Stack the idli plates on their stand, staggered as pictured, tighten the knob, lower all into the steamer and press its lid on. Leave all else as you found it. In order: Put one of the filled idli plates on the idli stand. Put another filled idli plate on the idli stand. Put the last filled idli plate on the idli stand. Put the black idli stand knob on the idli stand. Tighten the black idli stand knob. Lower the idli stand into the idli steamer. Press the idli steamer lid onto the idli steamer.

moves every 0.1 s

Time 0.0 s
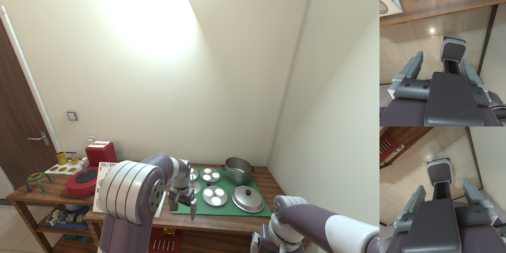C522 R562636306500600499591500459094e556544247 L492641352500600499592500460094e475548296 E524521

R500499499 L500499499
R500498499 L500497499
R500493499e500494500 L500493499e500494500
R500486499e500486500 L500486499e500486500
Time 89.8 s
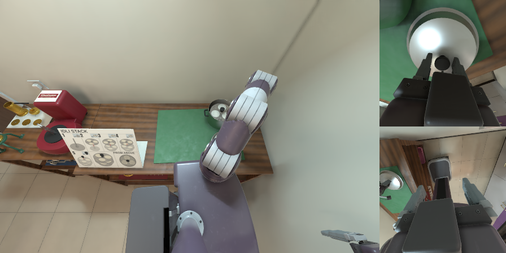C561 R599624218499600500508500400094e544534194 L562714341500600500567500426051e563587341 E585560

L500499499500500500460
L500499499500500500460
L499499499500500500465
hold
hold
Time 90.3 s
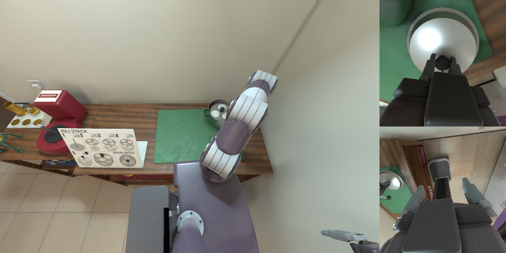C561 R599624218499600500508500400094e544534194 L562714341500600500568500426035e563587341 E585560

hold
L500492499
L500483499
L500469499
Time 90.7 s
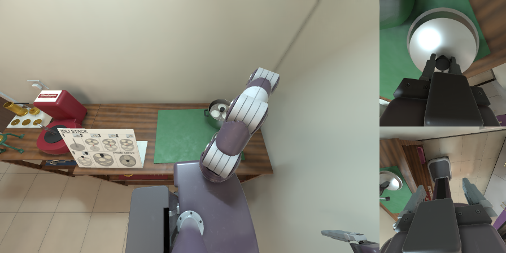C561 R599624218499600500508500400094e544534193 L562710340500600500568500426035e562584340 E585560

L499457499
L499449499
L499447500
L499450503
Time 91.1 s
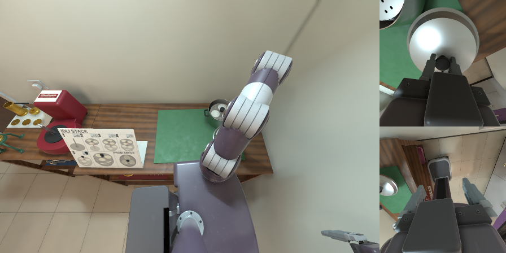C561 R599624218499600500508500400094e544534194 L563689341500600500567500426035e557565333 E585560

L498456509
L497469522
L497481536
L496489547
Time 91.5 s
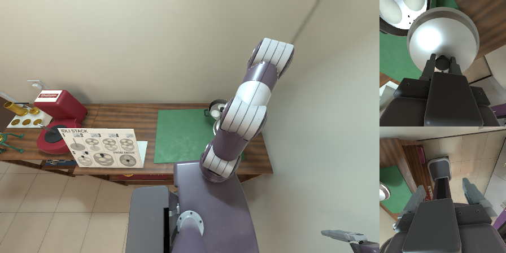C561 R599624218499600500508500400094e545534194 L562678352500600499567500426035e551555330 E585560

L495494552
L495495553
L495495553
L495494553
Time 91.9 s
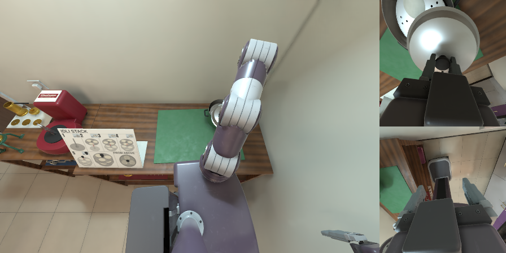C561 R599624218499600500508500400094e544534193 L560676372500600499567499426035e547560338 E585560

L495495552
L495497548
L495500540
L497503525
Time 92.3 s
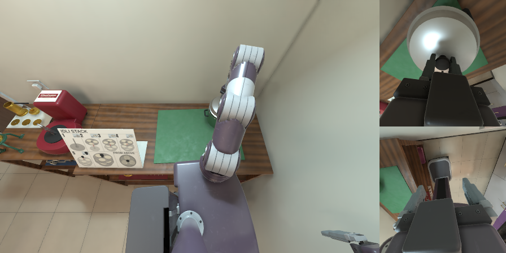C561 R599624217499600500508500400094e544534193 L558676393500600499567499426035e544568346 E585560

L499505511
hold
L500500499
hold
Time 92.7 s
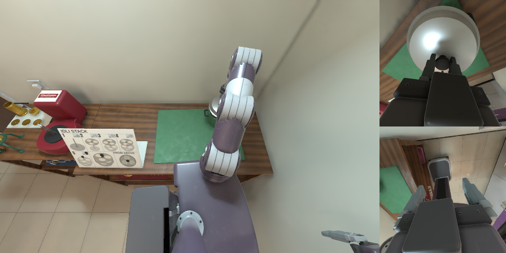C561 R599624217499600500508500400094e544534193 L558678395500600500567500426035e544570348 E585560

hold
hold
hold
L499501498499500501500
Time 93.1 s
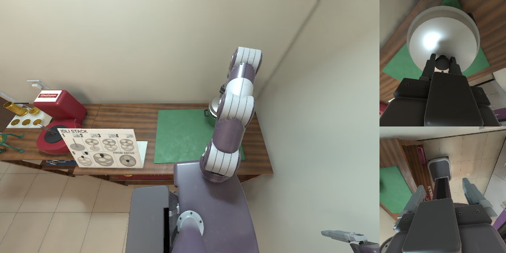C561 R599624217499600500508500400094e544534193 L558678395500600500567500426035e544571348 E585560

L499505498499500503500
L499508498499500503500
L499508499
L499507499
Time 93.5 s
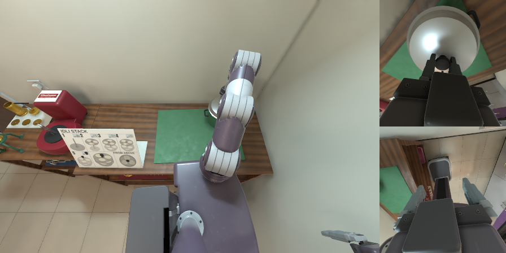C561 R599624217499600500508500400094e544534193 L558682395497600498567501426035e546574350 E585560

L499507499500500500500
L499506498
L499505498
L500502499
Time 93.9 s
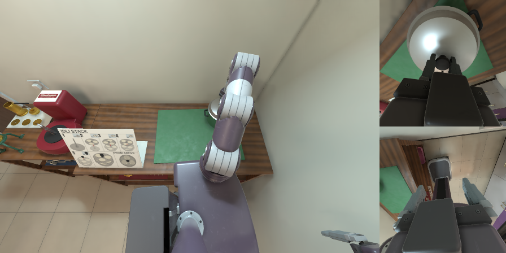C561 R599624217499600500508500400094e544534193 L558685394497600498567501426035e546576351 E585560

hold
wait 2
L499500499
L499503499
L499505499
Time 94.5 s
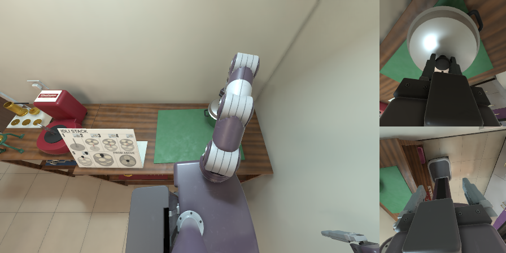C561 R599624217499600500508500400094e544534193 L558686395497600498567500426035e546577351 E585560

L499507499
L499509499
L499511499
L499511498
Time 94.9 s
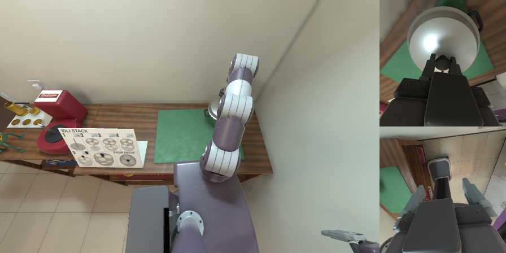C561 R600624218499600500508500400094e545534195 L558686396497600499568501426035e546578353 E585560

hold
hold
hold
L499504498
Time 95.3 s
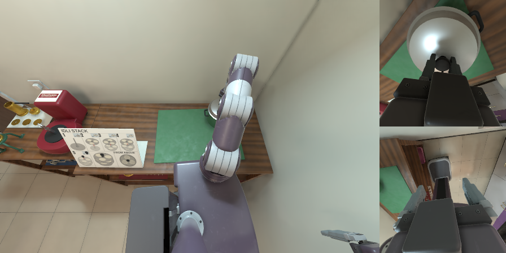C561 R600624218499600500508500400094e545534194 L558687396497600499568501426035e546578353 E585560

L499502498499500500521
L499501498
hold
hold
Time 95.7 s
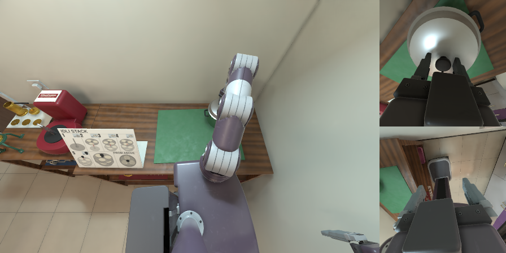C561 R600624218499600500508500400094e545534193 L558687395497600498568500426056e546578351 E585560

L500499497
L500493497
L500484498500501501506
L499472497
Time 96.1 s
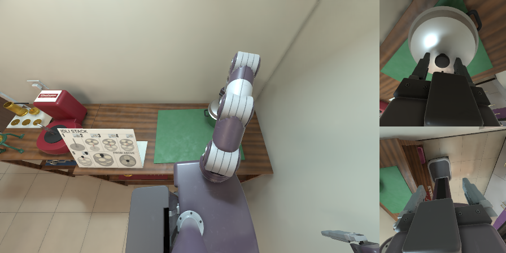C561 R599624217499600500508500400094e544534193 L558684395497600498567501426061e546576350 E585560

L497464493500500500506
L494468481
L490476468500500500506
L487484456
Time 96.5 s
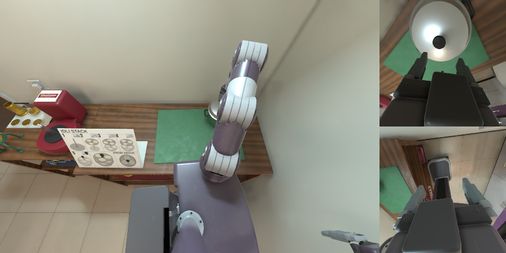C561 R599624217499600499508500400094e544534193 L555671385497600499567502426073e544563343 E585560

L485489449499500500505
L485492448
L486493452
L490495464
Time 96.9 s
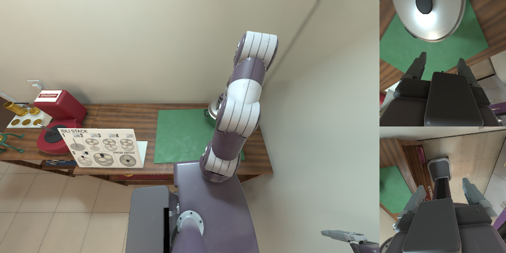C561 R600624218499600500508500400094e545534194 L550668366497600499567501426078e541552332 E585560

L493496476
L496498488
hold
hold
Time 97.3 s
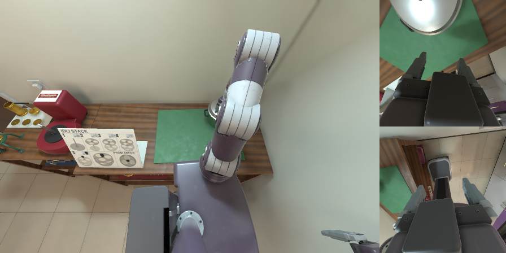C561 R599624218499600500508500400094e545534194 L548667362497600498567501426078e540550329 E585560

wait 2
L500499498
hold
L501499498
hold
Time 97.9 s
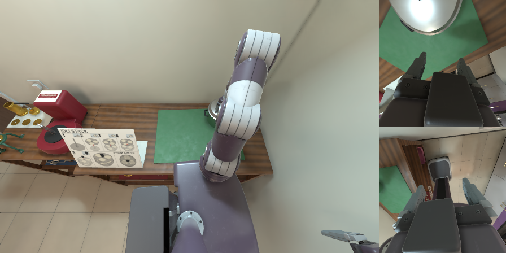C561 R599624218499600500508500400094e545534194 L548667361497600498567501426078e540550329 E585560

hold
hold
hold
hold
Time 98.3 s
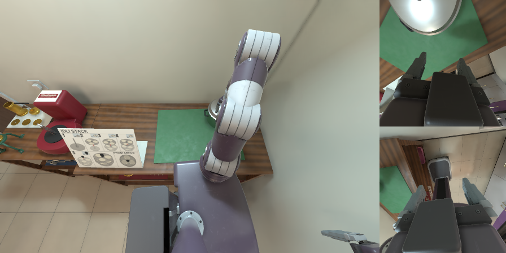C561 R599624218499600500508500400094e545534194 L549667361497600498567501426078e540550329 E585560

hold
hold
hold
hold
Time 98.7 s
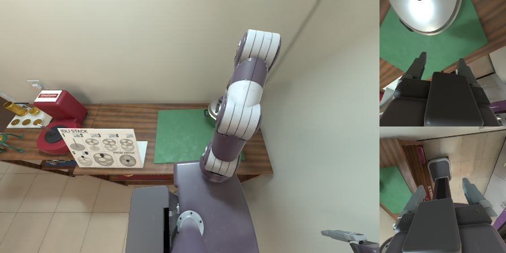C561 R599624218499600500508500400094e545534194 L549667361497600498567501426078e540550329 E585560

done
